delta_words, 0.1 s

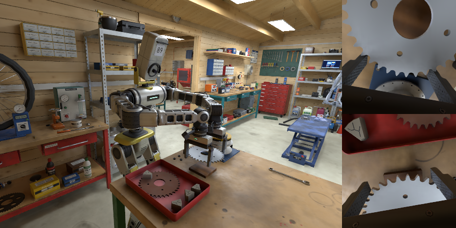R 133 410 745, -1 100 -2, -78 0 63, 110. L 230 411 865, 1 100 2, -78 0 62, 110. Base. Camera 500, 1 26 97, 100 -3 0

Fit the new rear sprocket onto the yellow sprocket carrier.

R right 13 up 44 away 24 tipaway 1 tipright 1 close 1 L right 4 up 44 away 12 tipnear 1 tipleft 1 B500500500
